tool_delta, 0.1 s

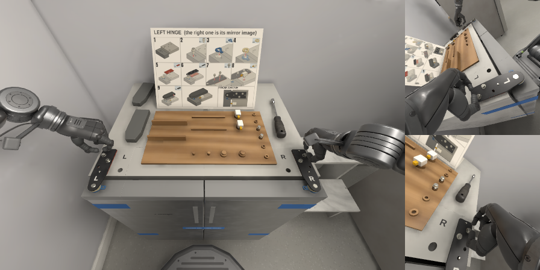R 343 446 306, 1 100 5, 18 -5 98, 5, tips 16 32 106, 18 60 108, 7 44 64, -10 43 56, -22 41 51. L -326 441 311, 6 100 0, -99 6 -14, 4, tips 20 -32 107, 18 -58 109, 7 -45 64, -10 -43 57, -22 -42 52. Base. Head 0 43. Camera 467, 0 76 65, 100 0 0

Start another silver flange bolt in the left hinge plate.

R500501491501502468501t501499500i499502499m500499509r500498507l501498506 L498464487500500501506t498503500i499494499m500501506r500501503l500501503 B500500500
